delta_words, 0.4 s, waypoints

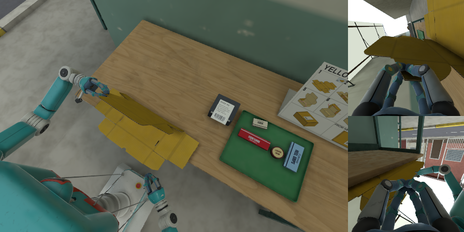R -157 870 42, -47 3 88, -65 -69 -33, 4, tips 0 -9 123, 6 0 124, 0 9 124, -5 0 124. L -334 649 381, 87 1 -50, -23 89 -39, 0, tips 0 6 122, 8 0 124, 0 -7 121, -10 0 122. Base. Camera 1632, -3 92 38, 100 4 0

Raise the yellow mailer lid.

R left 22 down 12 away 13 tipnear 1 tipleft 3 close 4t500504498i494500496m500494497r507500496 L right 29 up 7 away 51 tipnear 15 ccw 1 tipleft 10t499480486i468500474m497525481r531500471 B500500500
